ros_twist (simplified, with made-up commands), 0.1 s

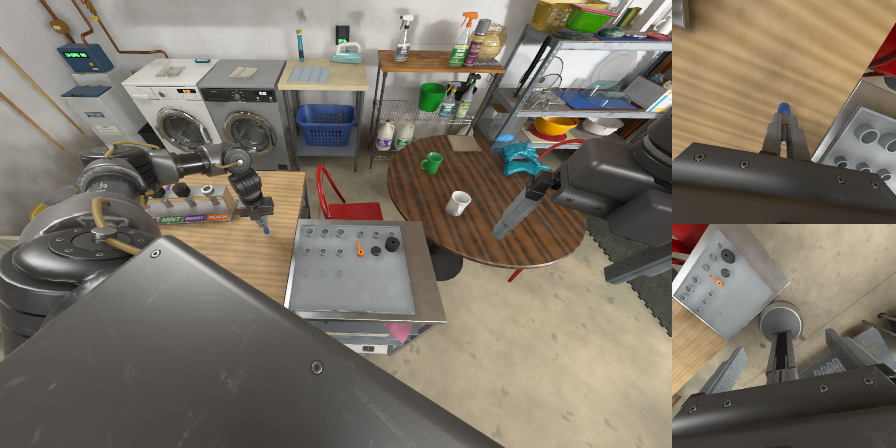R 367 -123 1358, 0 0 -100, 0 -100 0, 110. L 416 524 924, 0 0 -100, 58 -81 0, 9. Base. Head 30 53. Camera 115 38 1591, 52 30 -80, 50 -87 0

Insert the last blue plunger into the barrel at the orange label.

right_twist: {linear: {x: 0.000, y: 0.000, z: 0.000}, angular: {x: 0.00, y: 0.00, z: 0.00}}
right_gripper: {position: 0.110}
left_twist: {linear: {x: -0.006, y: 0.081, z: 0.158}, angular: {x: 0.00, y: 0.00, z: 0.00}}
left_gripper: {position: 0.006}
cmd_vel: {linear: {x: 0.000, y: 0.000}, angular: {z: 0.00}}
head: {pan: 0.00, tilt: 0.00}
